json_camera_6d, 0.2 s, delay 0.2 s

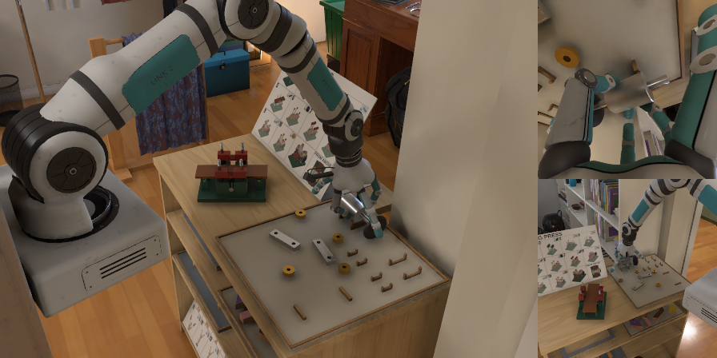R 214 67 1320, 22 75 63, 78 -52 34, 39, tips 0 -32 146, 111 -36 130, 14 23 145, -11 20 146, -111 -36 129. Base. Camera 842, -1 -83 -55
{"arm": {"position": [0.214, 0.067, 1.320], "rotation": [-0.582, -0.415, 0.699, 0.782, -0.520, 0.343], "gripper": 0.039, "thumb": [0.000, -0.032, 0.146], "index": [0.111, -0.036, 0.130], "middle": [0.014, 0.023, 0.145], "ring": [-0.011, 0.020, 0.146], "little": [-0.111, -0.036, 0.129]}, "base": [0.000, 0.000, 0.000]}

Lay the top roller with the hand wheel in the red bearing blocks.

{"arm": {"position": [0.176, 0.020, 1.309], "rotation": [-0.542, -0.440, 0.715, 0.817, -0.475, 0.327], "gripper": 0.024, "thumb": [0.000, -0.009, 0.134], "index": [0.112, -0.036, 0.129], "middle": [0.010, 0.007, 0.138], "ring": [-0.003, 0.000, 0.134], "little": [-0.111, -0.037, 0.129]}, "base": [0.000, 0.000, 0.000]}
